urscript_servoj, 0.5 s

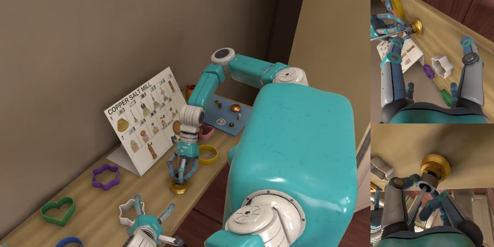R joints 69 52 -83 125 -103 51 79, 320 -74 881, -6 46 -89, -99 -14 -1, 32, tips 0 -40 124, -17 0 79, 0 5 122, -43 0 123. L joints 61 77 -93 135 26 -11 72, 339 144 910, 28 -77 -58, -66 28 -70, 126, tips 0 73 123, 73 0 123, 0 -73 123, -73 0 123. Torso joints 458. Base. Camera 56 627 1697, 28 -74 -62, -93 -36 1
servoj([1.2005, 0.8995, -1.4480, 2.1840, -1.8054, 0.8915, 1.3745]) # right
rq_move(191) # right
set_thumb([0.000, -0.040, 0.124]) # right
set_index([-0.017, 0.000, 0.079]) # right
set_middle([0.000, 0.005, 0.122]) # right
set_ring([-0.043, 0.000, 0.123]) # right
servoj([1.0654, 1.3432, -1.6313, 2.3625, 0.4504, -0.2004, 1.2514]) # left
rq_move(0) # left
set_thumb([0.000, 0.073, 0.123]) # left
set_index([0.073, 0.000, 0.123]) # left
set_middle([0.000, -0.073, 0.123]) # left
set_ring([-0.073, 0.000, 0.123]) # left
set_torso([0.458])
set_base([0.000, 0.000, 0.0000])

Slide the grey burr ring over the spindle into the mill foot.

servoj([1.1937, 0.9005, -1.4506, 2.1830, -1.8122, 0.8885, 1.3718]) # right
rq_move(221) # right
set_thumb([0.000, -0.033, 0.123]) # right
set_middle([0.000, -0.002, 0.118]) # right
set_base([0.000, 0.000, 0.0002])
